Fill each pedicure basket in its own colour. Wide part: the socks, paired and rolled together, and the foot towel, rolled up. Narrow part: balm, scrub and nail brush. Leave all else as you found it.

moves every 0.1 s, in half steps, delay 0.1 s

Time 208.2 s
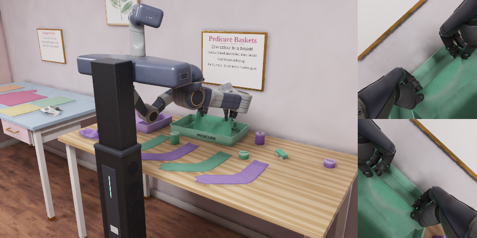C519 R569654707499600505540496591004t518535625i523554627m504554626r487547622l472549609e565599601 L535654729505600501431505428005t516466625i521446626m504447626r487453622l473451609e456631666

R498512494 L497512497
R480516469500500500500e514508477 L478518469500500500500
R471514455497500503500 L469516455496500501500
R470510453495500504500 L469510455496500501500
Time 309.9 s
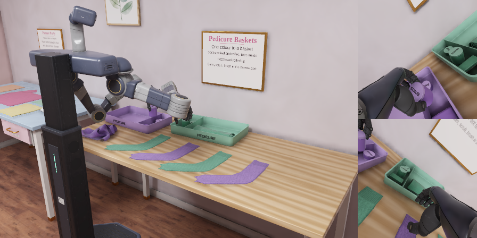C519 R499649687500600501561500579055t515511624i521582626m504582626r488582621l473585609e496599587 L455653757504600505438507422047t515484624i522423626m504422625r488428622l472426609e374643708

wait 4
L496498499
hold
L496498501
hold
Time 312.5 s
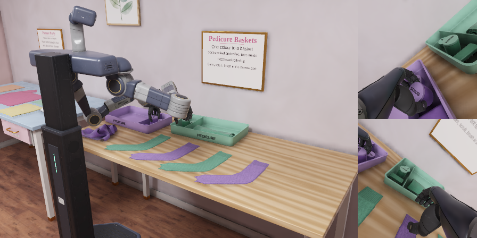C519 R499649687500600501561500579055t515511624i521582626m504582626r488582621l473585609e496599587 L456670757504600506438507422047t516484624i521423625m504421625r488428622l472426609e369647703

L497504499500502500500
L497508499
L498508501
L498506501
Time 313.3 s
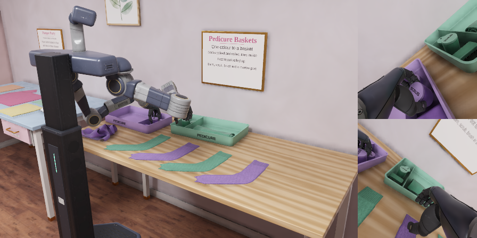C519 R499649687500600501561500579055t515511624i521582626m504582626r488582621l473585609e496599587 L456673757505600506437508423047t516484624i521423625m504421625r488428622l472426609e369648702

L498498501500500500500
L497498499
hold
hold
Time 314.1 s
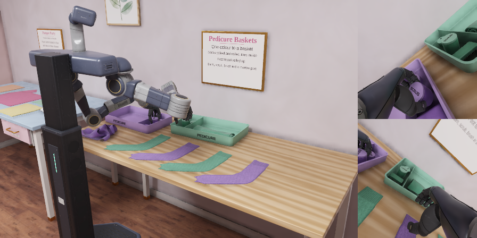C519 R499649687500600501561500579055t515511624i521582626m504582626r488582621l473585609e496599587 L456672757505600506437508423047t516484624i521423625m505421625r488428622l472426609e369648702

L496498501499498503500t501500500i500499500m499500500
Lt500502500i500498500m500498500r500498500l500498500
L497498499t500503500i500497500m500497500r500496500l500496500
Lt500503500i500496500m500496500r500495500l500495500
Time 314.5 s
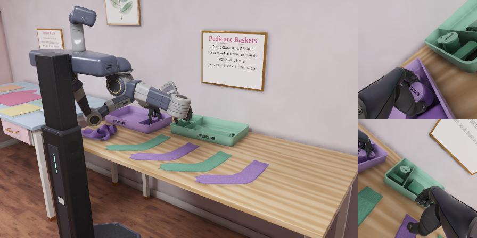C519 R499649687500600501561500579055t515511624i521582626m504582626r488582621l473585609e496599587 L456672757504600505438506422050t516486624i521421625m504420625r488428622l472426609e369647703

Lt500505500i500496500m500496500r500490500l500490500
Lt500503500m500499500
Lt499502500
Lt499500500
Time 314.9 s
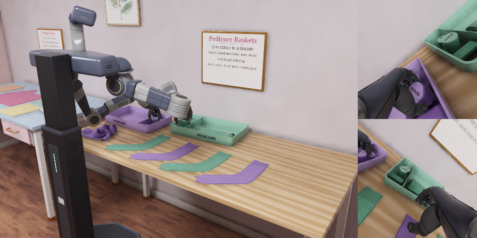C519 R499649687500600501561500579055t515511624i521582626m504582626r488582621l473585609e496599587 L456672757504600505438506422058t516490624i521417626m504416625r487419622l472416609e369648703

Lr500499500
hold
L497488499
L497474499
L497456499
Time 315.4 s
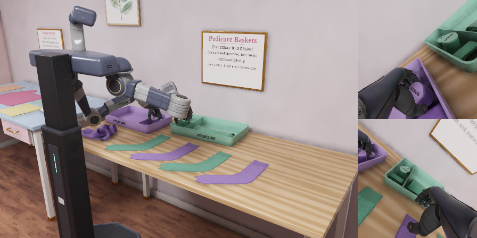C519 R499649687500600501561500579055t515511624i521582626m504582626r488582621l473585609e496599587 L456672757504600505438506422058t515490624i521417626m504417625r487416622l472414609e369647703

L497440497499504498500
L493432490499508498500
L488434481500512500500
L486442477499514503500
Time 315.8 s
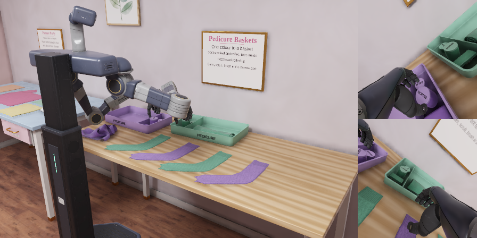C519 R499649687500600501561500579055t515511624i521582626m504582626r488582621l473585609e496599587 L455660756505600505436507424058t515490624i521417626m504417625r487416622l472414609e371646705

L484452478499516503500
L486464481498514501500
L489474487498510501500
L493484492
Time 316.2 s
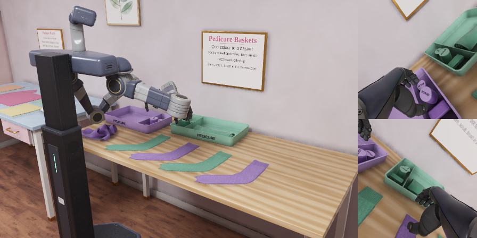C519 R499649687500600501561500579055t515511624i521582626m504582626r488582621l473585609e496599587 L453650751504600504428506431058t515490624i521417626m504417625r487416622l472414609e372645707

hold
hold
hold
hold
B499499500
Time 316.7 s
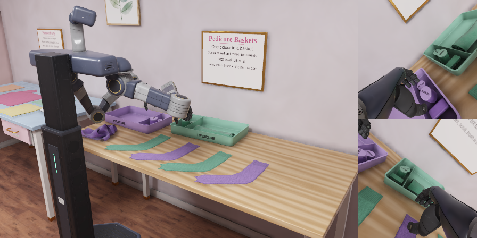C519 R499649687500600501561500579055t515511624i521582626m504582626r488582621l473585609e496599587 L452648750504600503426505433058t515490624i521417626m504417625r487416622l472414609e373644707

B494494500
B486484500
B477474499
B470466499
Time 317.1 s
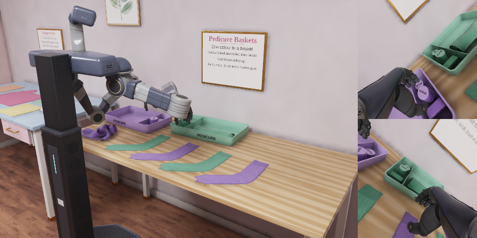C519 R499649682500600500561500579055t515511624i521582626m504582626r488582621l473585609e497599583 L453648745504600503426505433058t515490624i521417626m504417625r487416622l472414609e374644703

B464460499
B460456499
B458453499
B459453499
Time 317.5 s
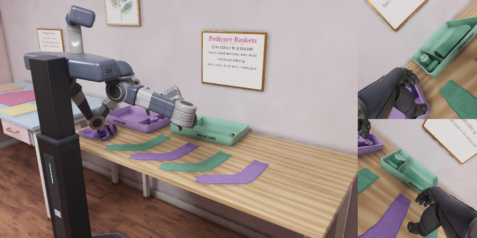C519 R505649657500600501562500579055t515511624i521582626m504582626r488582621l473585609e501599560 L458648720504600503426505433058t515490624i521417626m504417625r487416622l472414609e378645681

B460456499
B464460499
B470466500
B477474500
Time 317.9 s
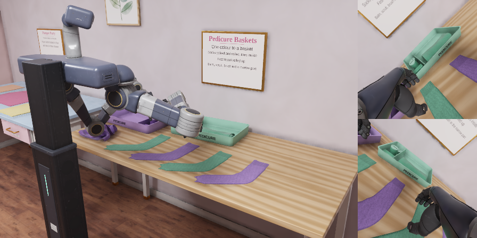C519 R509649634500600501562500579055t515511624i521582626m504582626r488582621l473585609e506599535 L463648697504600504426505433058t515490624i521417626m504417625r487416622l472414609e383644655

B484483499
B493492499
hold
hold
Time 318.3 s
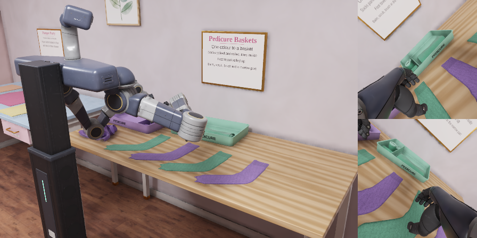C519 R511649623500600501562499579055t515511624i521582626m504582626r488582621l473585609e508599524 L465647686504600504426505433058t515490624i521417626m504417625r487416622l472414609e385644645

hold
hold
hold
hold
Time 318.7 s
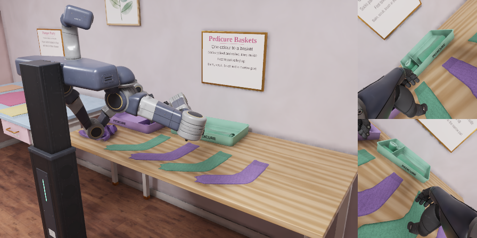C519 R511649624500600501562500579055t515511624i521582626m504582626r488582621l473585609e508599524 L465648687504600503426505433058t515490624i521417626m504417625r487416622l472414609e385644645

hold
hold
hold
R508502504t500504500i500497500m500496500r500497500l500497500 L500502481500506500500t500497500i500503500m500503500r500503500l500504500
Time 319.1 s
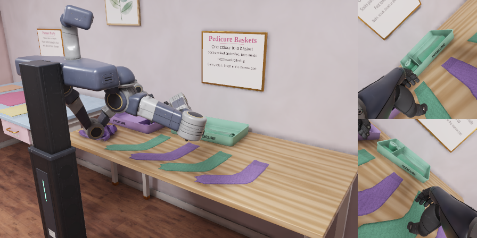C519 R511649624500600501562500579055t515511624i521582626m504582626r488582621l473585609e508599524 L465648687504600503426505433058t515490624i521417626m504417625r487416622l472414609e385644645

R519506508502500499500t500511500i500490500m500495500r500490500l500489500 L504506459500512500500t500488500i500512500m500512500r500512500l500512500
R532510515i500493500m500495500r500495500l500490500 L505512437499518498500t500496500i500502500m500501500r500506500l500505500
R542514520504502499500t500504500i500494500m500494500r500495500l500496500 L507516422499522498500t501490499i500505499m500502499r500505500l500504500
R545514523t500503500i500497500m500494500r500497500l500498500 L508518413497526499500t500497500i500504500m500504500r500504500l500503500
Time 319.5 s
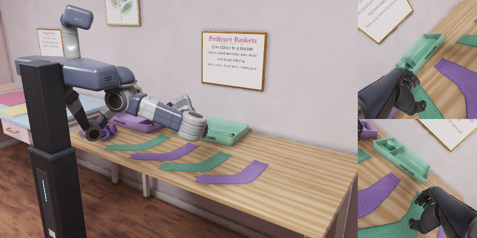C519 R517651626500600501562499578040t515521624i521574626m504577626r488575621l472575609e508600525 L467650677505600503419506441045t515483625i521423626m504423625r487424622l472422609e384646642

R545514523m500499500e509502520 L508516413497526499500i500505500m500505500r500504500
R545514523504500499500t500509498i500494499m500499499e507502523 L509516415497526499500t500498500i500504500m500504500
R547516523t500502500i500498500m500498500e507504521 L509516415499526498500t500497500
R545516523504502499500t500499500i501501500m500498500e505508523 L510516413499526498500t501489498i500506499m500502499
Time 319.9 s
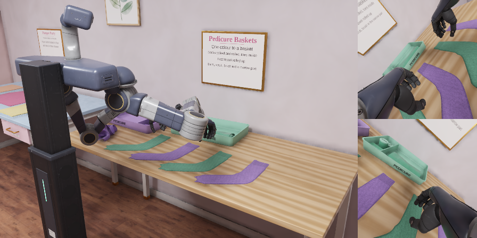C519 R528655632500600504562497578031t515525624i520569625m504573625r488572621l472574609e510601529 L469654658506600501409506458037t515479624i521428625m504427625r487428622l472426609e380649637

R545516523e506506525 L509518415497524499500t500497500i500502500m500501500
R545520521503502497500e506506525 L511520417497524499500t500492498i500505499m500503499
R542524520 L512526419498526501500t499505501i500497501m500501501
R540530519 L517530421500526500500
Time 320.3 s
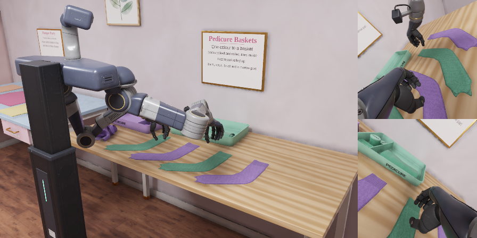C519 R538659637501600505563495577034t515522624i521572626m504572625r488572621l472574609e511602535 L472658640506600499403506476026t516472623i521432625m504429624r487428622l472426609e378651633

R535532518504500499500 L520536424499526498500
R533538517 L524544429499526498500i500499500
R530540514 L526546435499524498500
R523538512 L524542442500520500500
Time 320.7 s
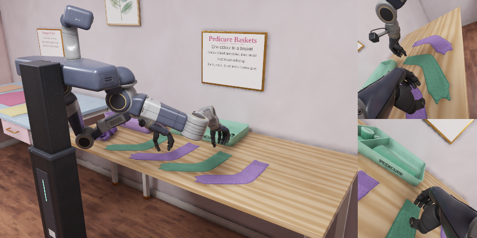C519 R546668641501600507563494577034t515522624i521572626m504572625r488572621l472574609e511605540 L478667624506600497400506495034t515477624i521429626m504429626r487428622l472426609e378651631

R518532509 L518536452500516500500
R511524507e500506519 L514526464499512498500
R506516505e500502515 L509518476499510498500
R503508501 L505510488
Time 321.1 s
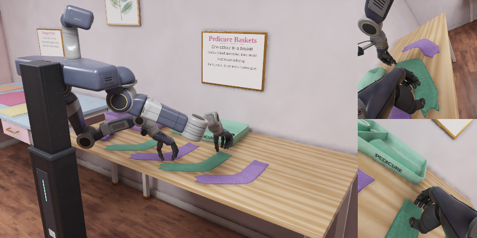C519 R550674643501600507563494577034t515522624i521572626m504572625r488572621l472574609e511608545 L482674614506600497400506507034t515477624i521429626m504429626r487428622l472426609e380651631

hold
L497498499
hold
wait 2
R496510499500502500500 L498512501
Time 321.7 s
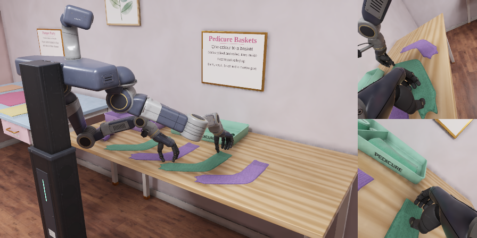C519 R551675643501600507563494577034t515522624i521572626m504572625r488572621l472574609e511609546 L483675613506600496401506508034t515477624i521429626m504429626r487428622l472426609e381650631

R496522499 L498524501
R497528499 L496528501498500501500
R498524501 L498526501
R496514501 L497516499
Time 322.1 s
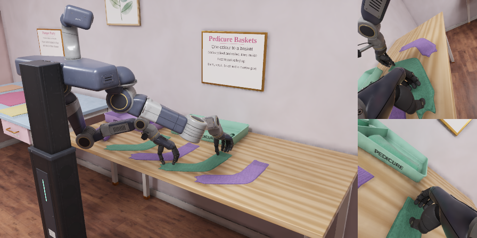C519 R551679643501600507564494576034t515522624i521572626m504572625r488572621l472574609e510611546 L483679613506600496400506508034t515477624i521429626m504429626r487428622l472426609e380651630

R496504499 L497504499
hold
hold
hold
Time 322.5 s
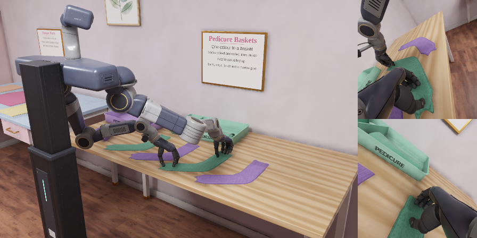C519 R550682643501600507564494577034t515522624i521572626m504572625r488572621l472574609e509612547 L483682613505600496400506508034t515477624i521429626m504429626r487428622l472426609e379651630

R498500501 L498500501
R498502501 L497504499
R498506501 L497506499
R498506501 L497508499
R497506499 L497506499
